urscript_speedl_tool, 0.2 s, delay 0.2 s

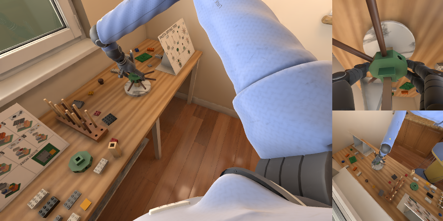R -199 585 789, 21 88 42, -90 0 45, 87, tips 0 -55 176, 15 54 178, -15 55 178. Base. Camera 688, 0 76 65, 100 0 0

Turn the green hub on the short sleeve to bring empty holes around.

speedl(in_tool([-0.001, -0.005, 0.006, -0.53, 0.00, -1.00]), a=5)
rq_move(134)
set_thumb([0.000, 0.000, 0.000])
set_index([0.000, 0.000, 0.000])
set_middle([0.000, 0.000, 0.000])
set_base([0.000, 0.000, 0.00])
